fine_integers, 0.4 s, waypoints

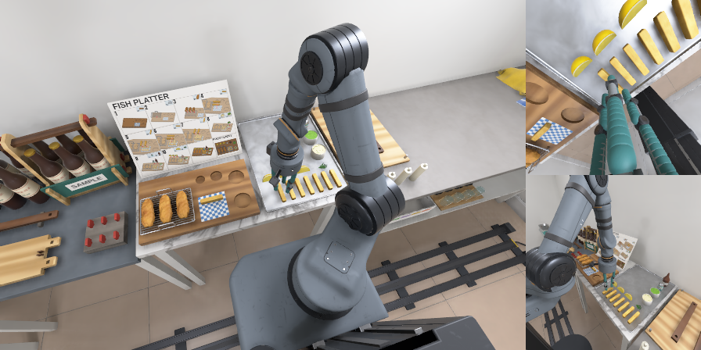R 409 -40 61, 0 0 -100, 1 -100 0, 35. Base. Camera 7 149 802, 53 -15 -84, -27 -96 0
40932,-3998,6094,-31409,-144,3,3479,0,0,0

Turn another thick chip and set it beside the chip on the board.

40998,-4184,2241,-31449,-126,34,3478,-4,5,0
